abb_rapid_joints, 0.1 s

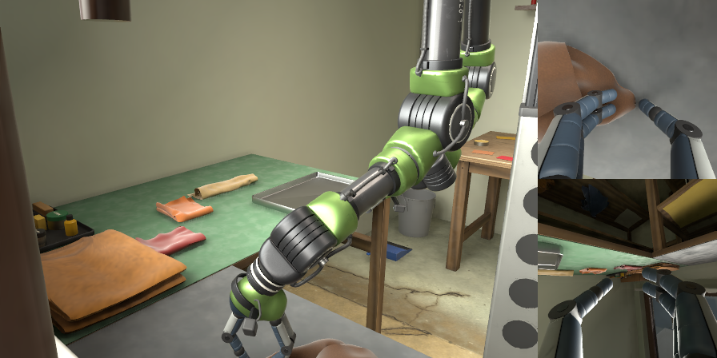R joints -84 -26 89 -66 -87 7, 301 -25 105, 75 43 -50, -50 87 -1, 40, tips 0 -29 146, 12 28 147, -12 28 147. L joints 68 -11 84 39 -53 109, 256 501 20, 0 0 -100, 96 27 0, 30, tips 0 24 146, 12 -23 146, -12 -23 147. Torso joints 774. Base. Camera -74 1053 534, 46 -83 -30, -87 -48 -1
T_ROB_R: MoveAbsJ [-84.0,-25.6,89.3,-66.4,-87.3,6.8], vmax, fine, tool0;
T_ROB_R: g_MoveTo 40.2;
T_ROB_R: Set_thumb [0.0,-29.0,145.7];
T_ROB_R: Set_index [11.5,28.3,147.2];
T_ROB_R: Set_middle [-11.5,28.1,147.1];
T_ROB_L: MoveAbsJ [67.6,-10.8,83.6,39.4,-52.7,109.4], vmax, fine, tool0;
T_ROB_L: g_MoveTo 29.9;
T_ROB_L: Set_thumb [0.0,24.2,145.6];
T_ROB_L: Set_index [11.5,-22.5,146.4];
T_ROB_L: Set_middle [-11.5,-23.0,146.5];
Set_torso [774.4];
Set_base [0.0,0.0,0.0];

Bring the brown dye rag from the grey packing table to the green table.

T_ROB_R: g_MoveTo 40.1;
T_ROB_R: Set_thumb [0.0,-29.1,145.6];
T_ROB_R: Set_index [11.5,28.4,147.2];
T_ROB_R: Set_middle [-11.5,28.2,147.1];
T_ROB_L: MoveAbsJ [67.1,-10.6,83.3,38.5,-52.7,110.3], vmax, fine, tool0;
T_ROB_L: g_MoveTo 30.0;
T_ROB_L: Set_thumb [0.0,23.7,145.5];
T_ROB_L: Set_index [11.5,-22.4,146.3];
T_ROB_L: Set_middle [-11.5,-22.6,146.6];
Set_base [0.1,0.0,0.0];
